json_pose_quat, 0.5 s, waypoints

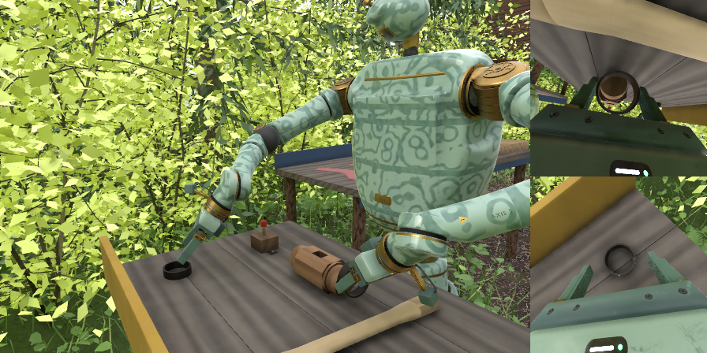R 665 -170 863, 60 -25 -76, -40 -92 -1, 96. L 419 184 860, 0 -70 -71, 100 -1 1, 70. Base. Camera 895 685 1234, -47 -86 -22, -87 49 -4
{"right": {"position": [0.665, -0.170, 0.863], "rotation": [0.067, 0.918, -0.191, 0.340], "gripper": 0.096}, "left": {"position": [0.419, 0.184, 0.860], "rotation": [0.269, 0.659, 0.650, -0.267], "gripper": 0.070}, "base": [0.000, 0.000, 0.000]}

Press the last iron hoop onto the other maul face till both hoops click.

{"right": {"position": [0.666, -0.171, 0.863], "rotation": [0.068, 0.916, -0.190, 0.347]}, "left": {"position": [0.410, 0.182, 0.858], "rotation": [0.292, 0.636, 0.657, -0.280], "gripper": 0.059}}
